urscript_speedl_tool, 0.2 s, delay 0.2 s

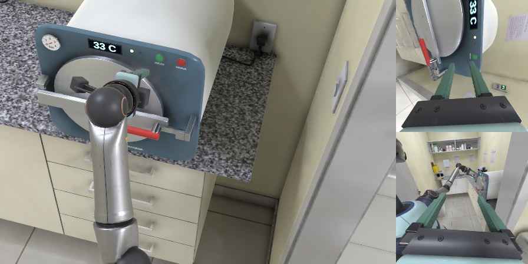R 539 637 412, -95 7 31, 32 18 93, 80. L -64 735 781, 19 53 83, 13 -85 51, 36. Camera 1992, 5 75 66, 100 -7 0

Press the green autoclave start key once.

speedl(in_tool([0.000, 0.000, 0.000, 0.00, 0.00, 0.00]), a=5) # right
rq_move(0) # right
speedl(in_tool([0.003, -0.001, -0.011, 0.00, 0.00, 0.00]), a=5) # left
rq_move(31) # left
